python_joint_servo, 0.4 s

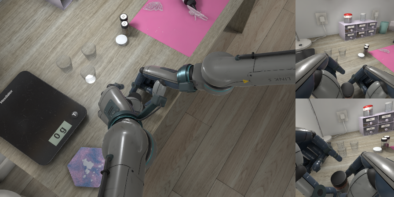R joints 67 1 68 37 12 -7 -37, 675 130 19, -1 76 -65, 100 3 2, 11, tips 14 22 122, 16 63 122, 7 32 70, -8 29 65, -17 31 57. L joints 84 43 62 82 30 20 -70, 667 137 66, 16 -56 -81, -96 -28 0, 40, tips 15 -7 123, 15 -87 123, 7 -36 86, -9 -32 78, -19 -32 71. Torso joints 817. Camera 392 276 745, 34 -22 -92, -59 -81 -2
right.servo_j([1.168, 0.021, 1.185, 0.642, 0.209, -0.127, -0.649])
right.gripper.move(0.011)
right.move_thumb(0.014, 0.022, 0.122)
right.move_index(0.016, 0.063, 0.122)
right.move_middle(0.007, 0.032, 0.070)
right.move_ring(-0.008, 0.029, 0.065)
right.move_little(-0.017, 0.031, 0.057)
left.servo_j([1.465, 0.758, 1.089, 1.435, 0.532, 0.342, -1.215])
left.gripper.move(0.040)
left.move_thumb(0.015, -0.007, 0.123)
left.move_index(0.015, -0.087, 0.123)
left.move_middle(0.007, -0.036, 0.086)
left.move_ring(-0.009, -0.032, 0.078)
left.move_little(-0.019, -0.032, 0.071)
torso.move(0.817)

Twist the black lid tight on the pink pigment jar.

right.servo_j([1.167, 0.020, 1.186, 0.639, 0.209, -0.128, -0.650])
right.gripper.move(0.000)
right.move_thumb(0.016, 0.044, 0.116)
right.move_index(0.018, 0.045, 0.118)
right.move_middle(0.007, 0.033, 0.070)
right.move_ring(-0.008, 0.029, 0.063)
right.move_little(-0.016, 0.031, 0.058)
left.servo_j([1.434, 0.758, 1.116, 1.429, 0.488, 0.359, -1.192])
left.gripper.move(0.025)
left.move_thumb(0.015, -0.017, 0.122)
left.move_index(0.015, -0.075, 0.123)
left.move_ring(-0.009, -0.031, 0.077)
left.move_little(-0.018, -0.032, 0.071)
